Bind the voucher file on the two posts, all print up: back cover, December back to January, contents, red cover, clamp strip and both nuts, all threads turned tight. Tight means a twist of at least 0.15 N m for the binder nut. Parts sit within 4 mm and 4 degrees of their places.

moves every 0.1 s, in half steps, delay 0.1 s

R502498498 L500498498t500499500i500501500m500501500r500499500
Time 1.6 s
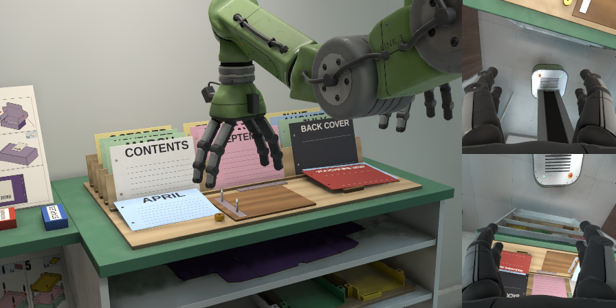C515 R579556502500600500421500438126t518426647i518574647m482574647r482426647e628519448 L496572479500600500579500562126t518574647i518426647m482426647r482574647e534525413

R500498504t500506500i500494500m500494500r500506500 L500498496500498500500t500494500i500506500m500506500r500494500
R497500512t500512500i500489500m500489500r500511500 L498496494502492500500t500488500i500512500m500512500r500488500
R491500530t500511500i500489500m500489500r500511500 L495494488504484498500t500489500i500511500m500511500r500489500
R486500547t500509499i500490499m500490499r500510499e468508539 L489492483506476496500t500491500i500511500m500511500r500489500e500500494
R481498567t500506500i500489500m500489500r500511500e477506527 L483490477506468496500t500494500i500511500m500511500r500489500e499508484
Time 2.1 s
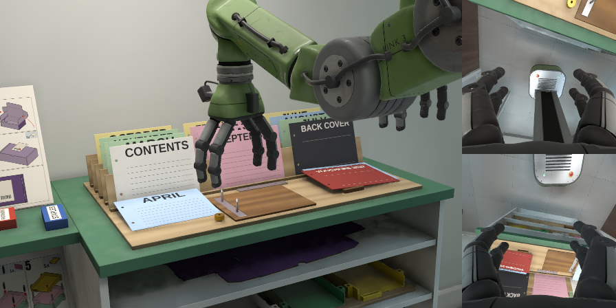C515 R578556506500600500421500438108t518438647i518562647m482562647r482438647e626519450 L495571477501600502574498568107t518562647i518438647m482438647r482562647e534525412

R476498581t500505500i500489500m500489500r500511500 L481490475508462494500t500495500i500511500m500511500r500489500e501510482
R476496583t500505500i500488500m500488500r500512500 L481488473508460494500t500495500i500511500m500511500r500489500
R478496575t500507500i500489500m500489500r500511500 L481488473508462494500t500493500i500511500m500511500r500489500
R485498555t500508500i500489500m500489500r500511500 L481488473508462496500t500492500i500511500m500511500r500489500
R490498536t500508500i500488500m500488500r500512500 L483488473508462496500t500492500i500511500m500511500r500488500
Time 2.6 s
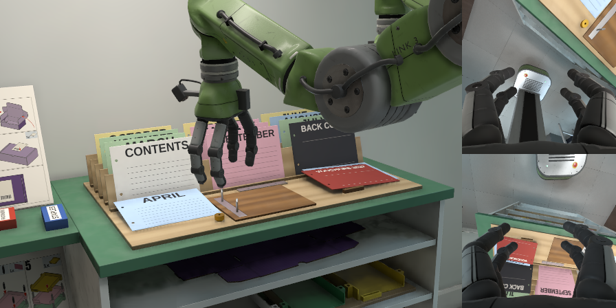C515 R572556525500600499421500438081t518448647i518545647m482545647r482455647e615517465 L490568471503599510547490587081t518552647i518455647m482455647r482545647e534527407

R497498516t500509500i500488500m500488500r500512500 L485488471508460496500t500492500i500512500m500512500r500488500
R500498504t500509500i500488500m500488500r500512500 L483486471508460494500t500491500i500512500m500512500r500488500
Rt500509500i500488500m500488500r500512500 L483488473508462494500t500491500i500512500m500512500r500488500
Rt500511500i500488500m500488500r500512500 L481488473508462494500t500489500i500513500m500513500r500487500
Rt500512500i500489500m500489500r500511500 L481490473508462494500t500488500i500513500m500513500r500488500
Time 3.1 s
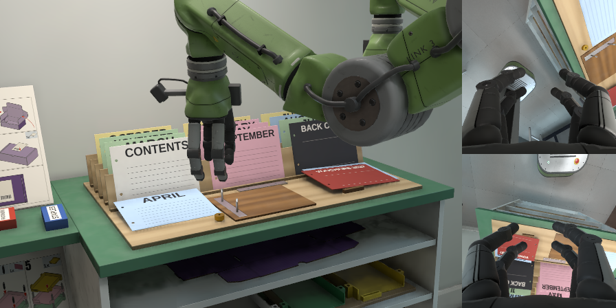C515 R571556529500600500421500438053t518461647i518529647m482529647r482471647e612517469 L486565466503598518517482597053t518539647i518470647m482470647r482529647e535530402

Rt500512500i500494500m500494500r500506500 L481488475508460496500t500487500i500506500m500506500r500494500
Rt500512500i500496500m500496500r500504500 L483488475508460496500t500487500i500505500m500505500r500495500
Rt500504499i500492498m500492498r500508498 L483488473508462494500t500498499i500504499m500504499r500496499
Rt500515494i500476490m500476490r500524490 L483488473508462494500t500490497i500517494m500517494r500483494
Rt500504500i500501500m500501500r500499500 L483488473508460494500t500496500i500501500m500501500r500499500
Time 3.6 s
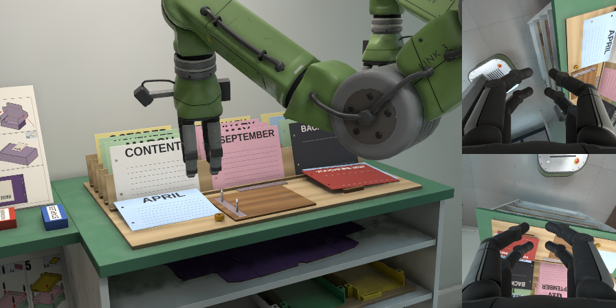C515 R571556529500600500421500438022t518478646i518515646m482515646r482485646e612517469 L481562459499596527479474594023t518523647i518484646m482484646r482516646e537533399

Rt500509498i500491497m500491497r500509497 L483488473506460496500t500492498i500508497m500508497r500492497
Rt500497503i500512505m500511504r500489504 L483488473506462496500t500484493i500518490m500518490r500482490
L483488477508464496500t500500501i500494502m500494502r500506502
L485490477508466494500m500489504r500511504
L489492481506472496500
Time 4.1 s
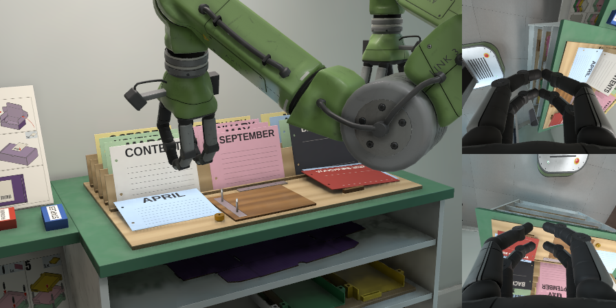C515 R571556529500600500421500438016t518483646i518515646m482516646r482484646e612517469 L476559453493594532448469579003t518512644i518493643m482491644r482509644e539535396

Ri500502500 L493494486504480498500
Re496514506 Li500498500e502500498
L500498496500496500500
hold
hold
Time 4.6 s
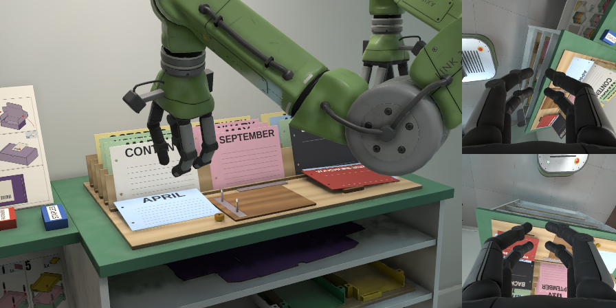C515 R571556529500600500421500438020t518482647i518518647m482518647r482482647e612519469 L474559450490594534438468571017t518517647i518483646m482483647r482517646e539536395

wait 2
L502498498
R502498498
L502498498
hold
R502500498 L502498498
hold
R502498498e502496498 L502496498e500500500
R502486498e502486498 L502488498e500490500
R502472498e500474500 L502472498e498476500
R502462498e498466502 L502462498e496468502
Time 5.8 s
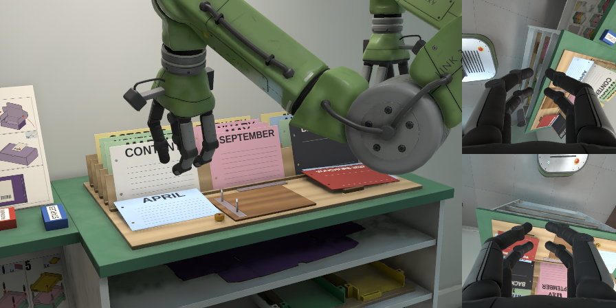C515 R571555529500600500421500438020t518482647i518518647m482518647r482482647e612518469 L474557450490594534438468571017t518517647i518483646m482483647r482517646e539535395

R502464498e500468502 L502464498e498468502
R500478498e500478500 L500478498e500476500
Re500490500 Le502488498
hold
L502500500
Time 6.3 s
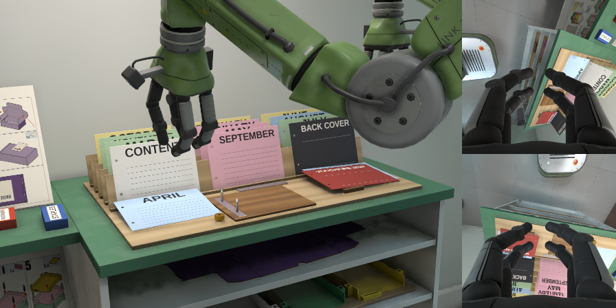C515 R571548529500600500421500438020t518482647i518518647m482518647r482482647e612511469 L474551450490594533438468571017t518517647i518483646m482483647r482517646e539528395

hold
hold
B503498498
B510492495
B520484490
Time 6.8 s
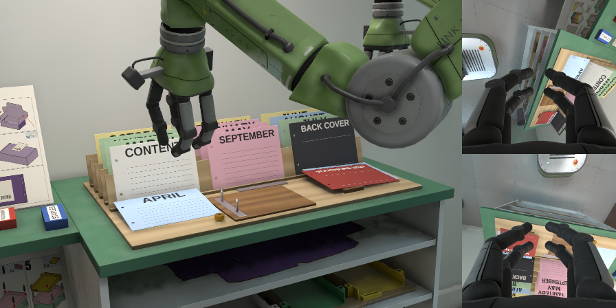C515 R571548529500600500421500438020t518482647i518518647m482518647r482482647e612511469 L474551451490594534438468572017t518517647i518483646m482483647r482517646e539528396

B530476485
B538469480
B545464477
B550460475
B553457473
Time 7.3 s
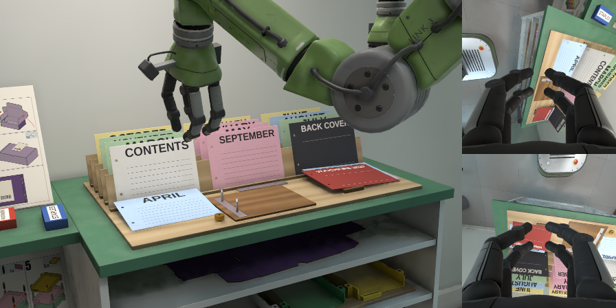C515 R578548550500600500418500443020t518482647i518518647m482518647r482482647e616511489 L478551477492594534442468575017t518517647i518483646m482483647r482517646e539528419

B553455472
B552457472
B550459474
B546462476
B540467479
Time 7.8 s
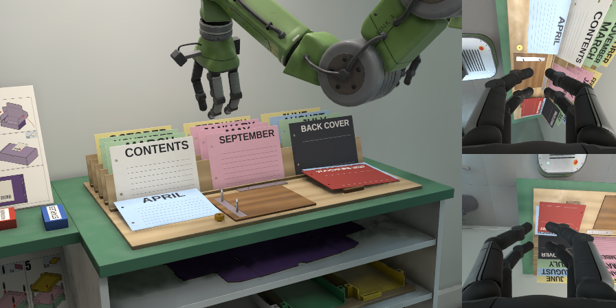C515 R594549587500600500413500451020t518482647i518518647m482518647r482482647e626511521 L487551524495594534450468580017t518517647i518483646m482483647r482517646e542528459

B533474482
B525481487
B515488492
hold
hold
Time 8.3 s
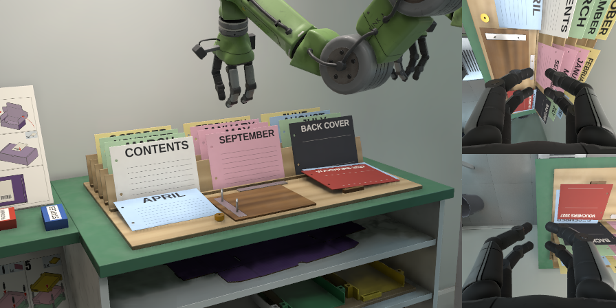C515 R605549607500600499410500456020t518482647i518518647m482518647r482482647e633511539 L494551551497594534454468583017t518517647i518483646m482483647r482517646e546528482

hold
hold
R502502504
hold
hold
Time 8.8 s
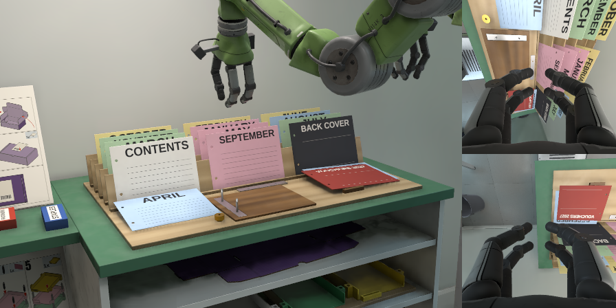C515 R605548605500600500410500456020t518482647i518518647m482518647r482482647e633511539 L494551549497594535454468583017t518517647i518483646m482483647r482517646e546528482

hold
hold
hold
hold
R502500500
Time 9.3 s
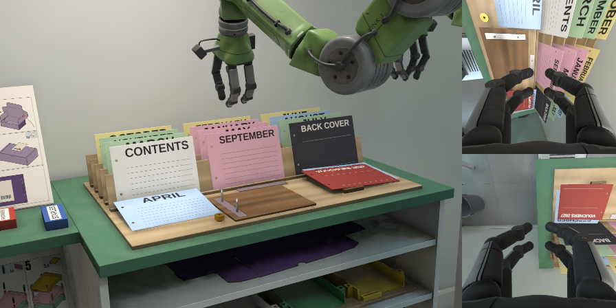C515 R605549606500600500410500456020t518482647i518518647m482518647r482482647e633511539 L494551550497594535454468583017t518517647i518483646m482483647r482517646e546528482

R506504502500500496500
R512508503500500492500
R520510501501500488500
R530514501503500482500
R538518504503500478500e498508502
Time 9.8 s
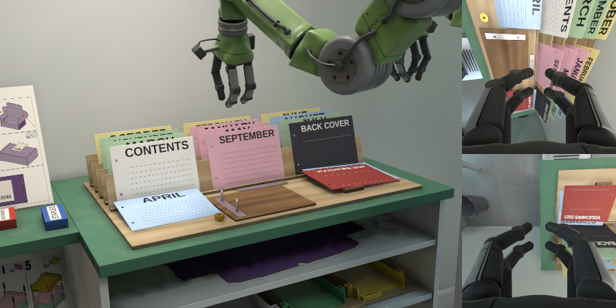C515 R607550607504600500410503456020t518482647i518518647m482518647r482482647e633511539 L494551550497594535454468583017t518517647i518483646m482483647r482517646e546528483

R544520504503500472500e496512504
R550518506504500466500e494514504 Le498500502
R556516507504498462500e494510502
R564514507502498456500e494512502 Le500496500
R570508505502496452500e494514502 Le500496500
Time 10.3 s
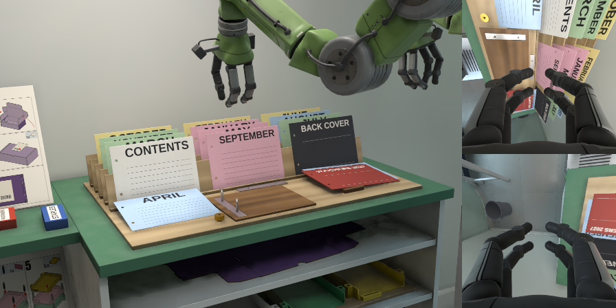C515 R620555609530595503415528456020t518482647i518518647m482518647r482482647e632514539 L494551550497594535454468583017t518517647i518483646m482483647r482517646e546529483

R570500505503496448500e494516500 Le500496500
R570490503503494442500e494516500 Le500496500
R568476503503494438500e492516500 Le500496500
R562464505501492434500
R554452505501492430500
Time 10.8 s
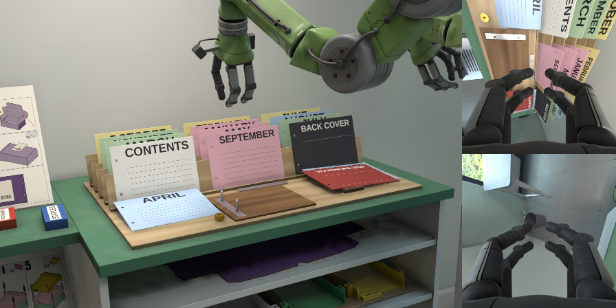C515 R638553611570571507439565454020t518482647i518518647m482518647r482482647e631518539 L494551550497594535454468583017t518517647i518483646m482483647r482517646e546528482

R542440504502490426500
R528428501502490424500
R510418498502490422500
R490412496504490418500
R470410493504492416500
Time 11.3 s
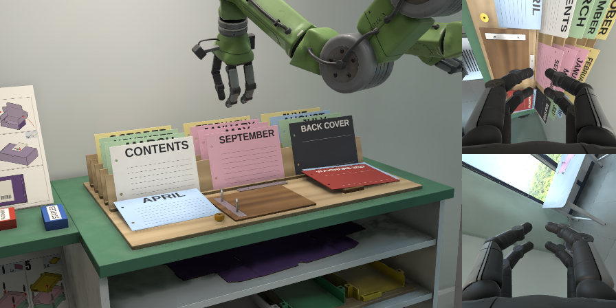C515 R648535612598515514494588452020t518482647i518518647m482518647r482482647e629517539 L494551550497594535454468583017t518517647i518483646m482483647r482517646e546528482

R457410486502496412500
R451412480500500408500
R445422473497506400500
R433434471493512396500
R413448470493516394500
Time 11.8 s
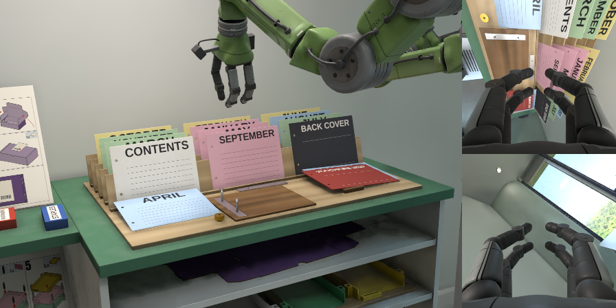C515 R638513610584448518553571454020t518482647i518518647m482518647r482482647e628520538 L494551550497594535454468583017t518517647i518483646m482483647r482517646e546528482

R387466469495518394500
R366492465499520394500
R350518463505518394500
R344542456511516398500e513508489
R340560450521516403500e506498494 Le498504504
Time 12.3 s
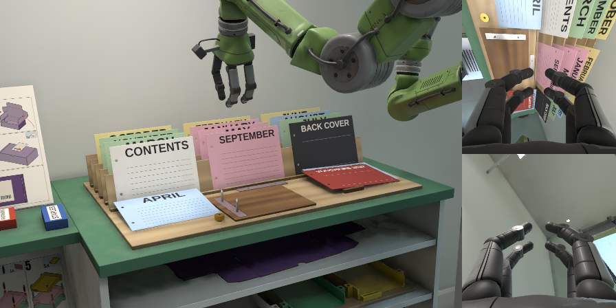C515 R604504601503401513580495440020t518482647i518518647m482518647r482482647e634528534 L494551550497594535454468583017t518517647i518483646m482483647r482517646e546528482

R339572442532514409500e502498504
R341580436544510416500
R351584433554506423500
R367590434560504429500e491494514
R389594439565504437500
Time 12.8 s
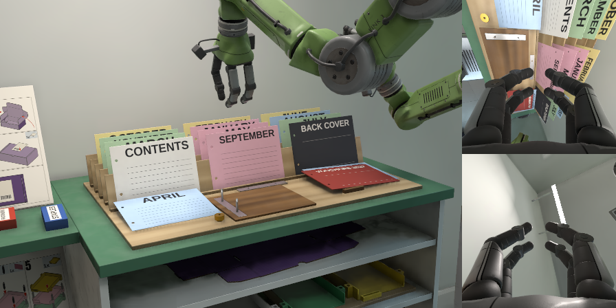C515 R561523585434426489554463424020t518482647i518518647m482518647r482482647e633529534 L494551550497594535454468583017t518517647i518483646m482483647r482517646e546528483

R410596448567502445500
R430596459564500453500
R447590469560498459500
R461584478558498465500
R473572487551496470500
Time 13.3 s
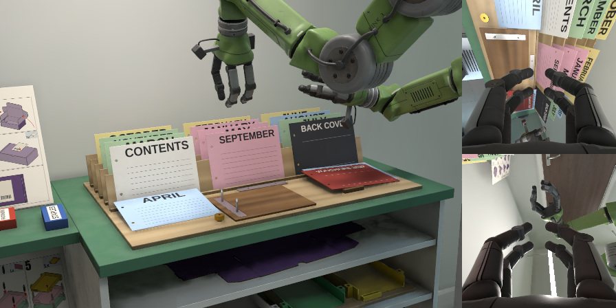C515 R539547572411471464541486410020t518482647i518518647m482518647r482482647e630528537 L494551550497594535454468583017t518517647i518483646m482483647r482517646e546528482

R480562493545496476500
R486550495537496482500
R492540498531498485500
R496528500523498489500
R500516500512498493500
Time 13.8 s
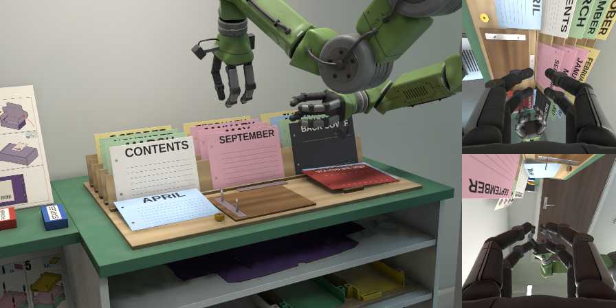C515 R533566570410509457544515412020t518482647i518518647m482518647r482482647e628528539 L494551550497594535454468583017t518517647i518483646m482483647r482517646e546528482

R500506500
R502502498502500500500
hold
R502498498500500500500
hold
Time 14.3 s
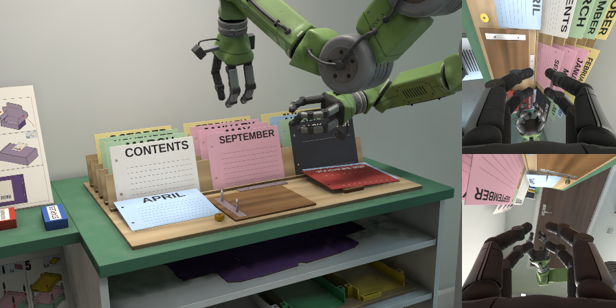C515 R532569570411514456546519413020t518482647i518518647m482518647r482482647e628528539 L494551550497594535454468583017t518517647i518483646m482483647r482517646e546528482

L508500506498500500500
L517504517496500500500
L532512536490500498500
L549518556482502495500
L564522575478502495500
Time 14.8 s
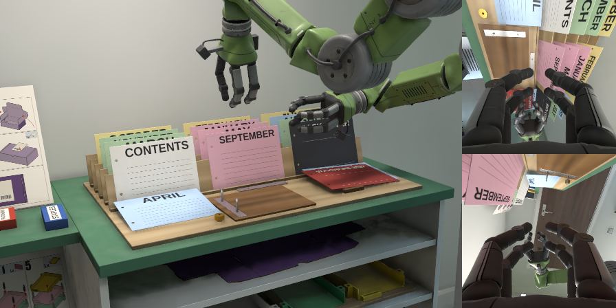C515 R532568570411514456546519413020t518482647i518518647m482518647r482482647e628528539 L497552554498595531454471584017t518517647i518483646m482483647r482517646e546528484

L572526584476502495500
L576528588476502495500
L578526588476502495500
L576526586476502495500
L576526586478502495500
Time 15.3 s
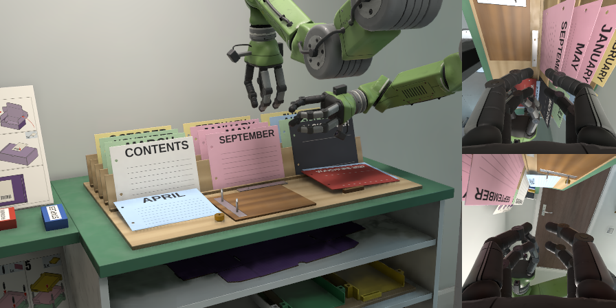C515 R532568570411514456546519413020t518482647i518518647m482518647r482482647e628528539 L515560575503599510455492589017t518517647i518483646m482483647r482517646e541524501

L576528586478500495500
L578532586476500493500
Rr500494501 L576532582476502493500m500493502
L568528577480502495500m500493502
Rr500498500 L551518559486500495500m500498501
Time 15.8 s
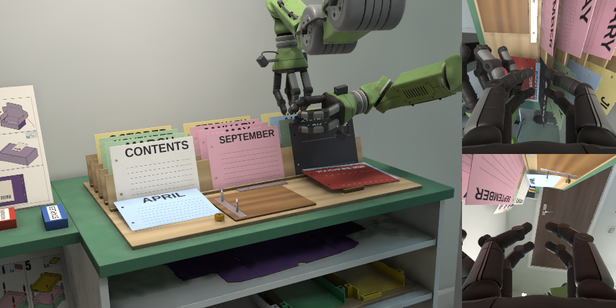C515 R532568570411513457545519413020t518482647i518518647m482518647r482483646e628528539 L534567596508599487456515589017t518517647i518483646m482485646r482517647e542515529

Rr500501500 L534510538492500498500
Rr500501500 L517504517m500501500
hold
hold
hold
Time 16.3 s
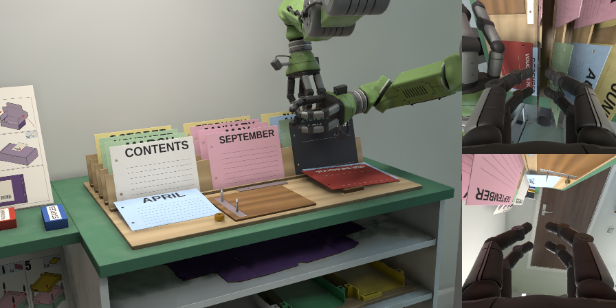C515 R533568570411514456546519413020t518482647i518518647m482518647r482482647e628528539 L542570606509597479457523587017t518517647i518483646m482483647r482517647e545508542

hold
hold
R500500500
L498498500
hold
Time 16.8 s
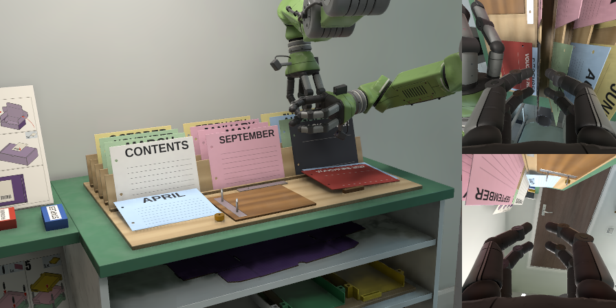C515 R532569570411514456546519413020t518482647i518518647m482518647r482482647e628528539 L542570606510597480457522588017t518517647i518483646m482483647r482517647e545509541

R500498498
hold
hold
L504508496
L508518494
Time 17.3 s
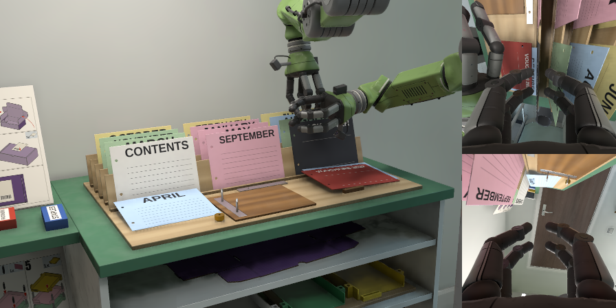C515 R532568570411514456546519413020t518482647i518518647m482518647r482482647e628528539 L542570606510597480457522588017t518517647i518483646m482483647r482517647e544508542

L512528491
L517532489498500498500t500497500i500502500m500504500r500497500
R500500498 L514530491t500495500i500505500m500506500r500495500
L510522494t500495500m500506500
L506512494t500495500i500505500m500506499r500495500
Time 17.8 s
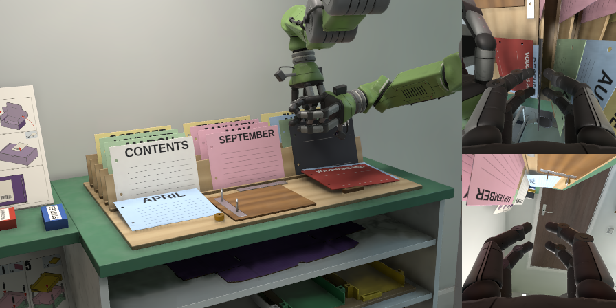C515 R532568570411514456546519413020t518482647i518518647m482518647r482482647e628528539 L545577605510597479457524587013t518514647i518485646m482486647r482515647e546511541

R500498500 Lt500495500i500505500m500506499r500495500
Lt500495500i500505500m500506500r500495500
Lt500495500i500505500m500505500r500495500
R498498500 Lt500500499i500505500m500499500r500495500
L498496498t500487493i500517491m500518490r500483491
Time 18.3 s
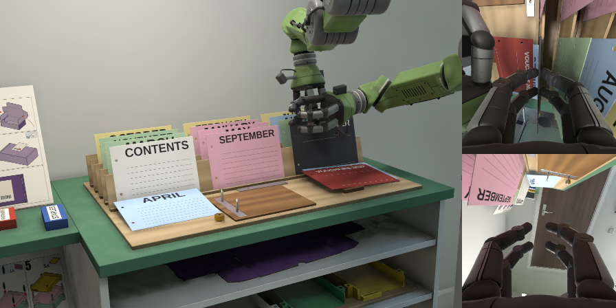C515 R532569571411514456546519413020t518482647i518518647m482518647r482482647e628528539 L546578605510597479457524587000t518508648i518492647m482492648r482508647e546512541

L498486500t500475484i500533477m500535476r500467477
R500500500 L496472504t500467477i500543464m500545463r500457463
L496450510r500458465
R500498502 L491434514i500541466m500543465
R498498502 L491424516
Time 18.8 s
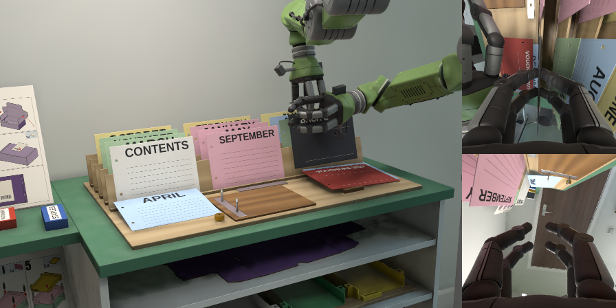C515 R532569571411514456546519413020t518482647i518518647m482518647r482482647e627528540 L545571606511597479457523587000t518505645i518494646m482494646r482506646e546510542

L491424516
R498500500 L491424516
L491424516
R500498500 L491422514
R500498500e498502504 L488424507502500500500e493438512
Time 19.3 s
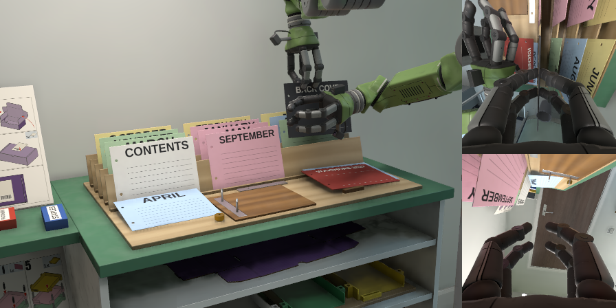C515 R531569572411514456546519413020t518482647i518518647m482518647r482482647e627528541 L542553611510597479457523587000t518505645i518494645m482494646r482506646e544498547

R500498500 L465442480506500500500
R498500500 L440464451510498502500
L419486428512498503500
R498498498 L410494422516500503500
L406500419516500503500
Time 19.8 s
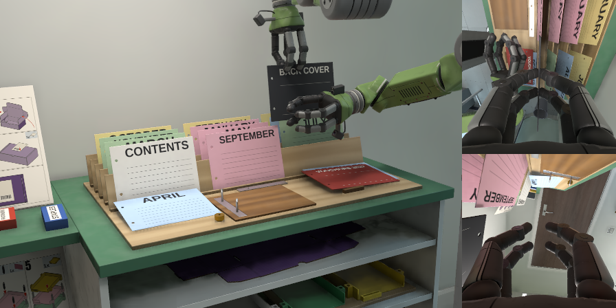C515 R531569573411514456546519413020t518482647i518518647m482518647r482482647e626528541 L529542603509599487456515589000t518505645i518494645m482494646r482506646e540493538

L406500421514498503500
L408500423514498503500
L410502424514500503500
R500498500 L410502424514500503500
R500498500 L410502424514498503500
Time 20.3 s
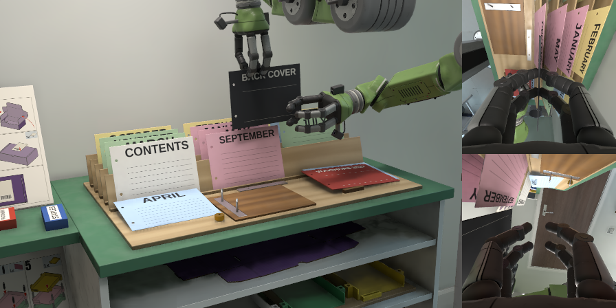C515 R531569573411514456546519413020t518482647i518518647m482518647r482482647e626528542 L505542584507600502455502589000t518505645i518494645m482494646r482506646e534501518

Re498502504 L412504420516498505500e487512437
L422512418516500505500t500470479e493524436
Re496490506 L452534414518500503500e513552431
L486556411516498503500
L512564414514498503500
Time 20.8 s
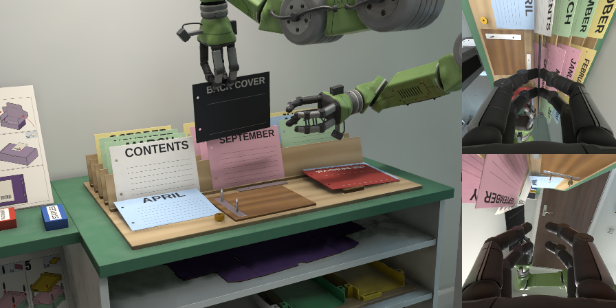C515 R531569573411514456546519413020t518482647i518518647m482518647r482482647e626529542 L487547563505598517455487588000t518505645i518494645m482494646r482506646e532509501

R502502498 L524564427512500503500
R492500494 L520546449510500502500
R481502489t500503500i500497500m500497500r500503500 L514530469506500502500
R463506482t500505500i500495500m500495500r500505500 L507514484
R453508478t500505500i500495500m500495500
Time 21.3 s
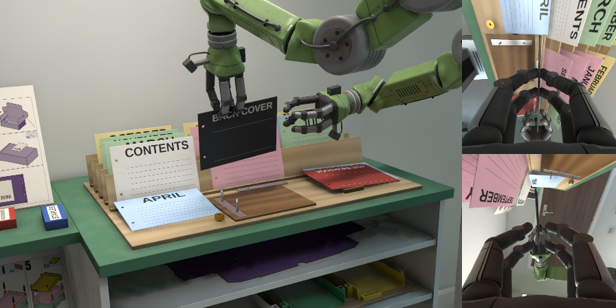C515 R528569571411514456546519413017t518484647i518517647m482517647r482483647e625527542 L491559550502597526455478586000t518505645i518494645m482494646r482506646e544520485

R457506476t500505500i500494500m500495500r500505500
R471502483t500505500i500494500m500495500r500505500
R486500489t500505500i500494500m500495500r500505500 L502498498
Rt500505500i500494500m500495500r500505500
Rt500505500i500495500m500495500r500505500
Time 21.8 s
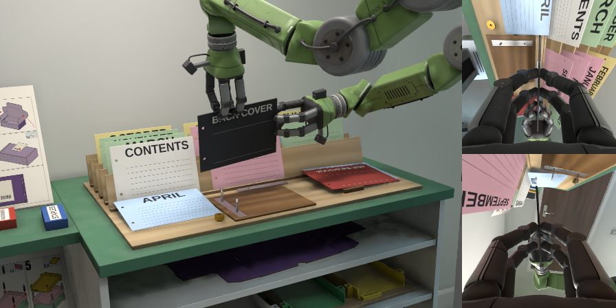C515 R520570567411514456546519413001t518492647i518509647m482509647r482490647e621527543 L490560549503597526455478586000t518505645i518494645m482494646r482506646e544521484

Rt500501499i500498499m500499499
Rt500514493i500480489m500481490r500518491
Rt500526484i500464475m500465476r500533477
Rt500533476i500455462m500456463r500542464 L502498498
Ri500456464m500457465r500541466 L504498498
hold
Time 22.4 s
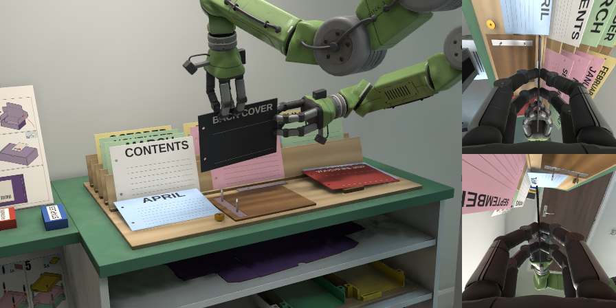C515 R520570567411514456546519413000t518495646i518506646m482507646r482495645e621527543 L491560550503597526455478586000t518505645i518494645m482494646r482506646e544521484

Rt500531478r500540467
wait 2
Lt500484492i500524486m500525486r500476486
Lt500501500i500501500m500501500r500499500
Li500499500m500499500r500501500
Lt500501500i500499500m500499500r500501500
Lt500501499i500499499m500499499r500501499
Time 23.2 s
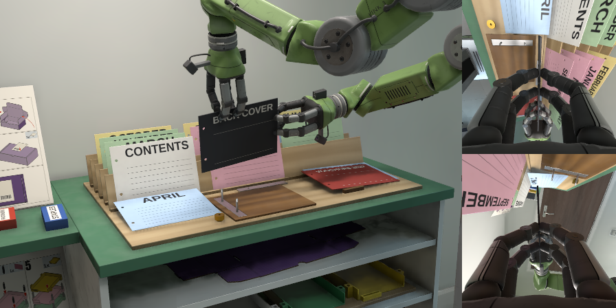C515 R520570567411514456546519413000t518495646i518506646m482506645r482495645e621527543 L491560549503597526455478586000t518508646i518492646m482492646r482508647e544521484

Lt500502499i500498499m500498499r500501499
Lt500506500i500494500m500493500r500506500
Lt500506501i500494501r500507501
Lt500504501r500505501
Lr500502500
hold
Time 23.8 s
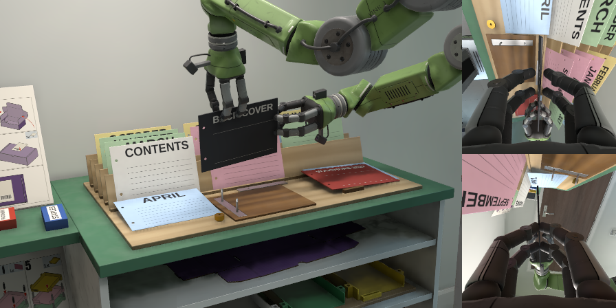C515 R520570567411514456546519413000t518495646i518506646m482506645r482495645e621527543 L491560549503597526455478586013t518515646i518486646m482485646r482515647e545521484

Re500498502 Le496512504
hold
Re500498502 L502494498t500502500i500497500m500498500r500502500e494516504
L500482494
R502500498492502496500 L504470490504498502500i500498500
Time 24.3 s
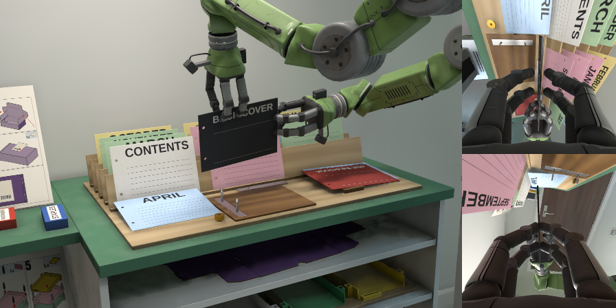C515 R520570567411514456546519413000t518495646i518506646m482506645r482495645e621527543 L491559549503597526455478586015t518516646i518484647m482484646r482516646e544523484

R502498498479504489500 L512462491510498504500
R502498498455506480500 L516466491514498507500
R502496498428510466500 L516476495512498507500
R502498500408514456500 L512488499508498504500
R502500500402516451500 L506496500504500500500
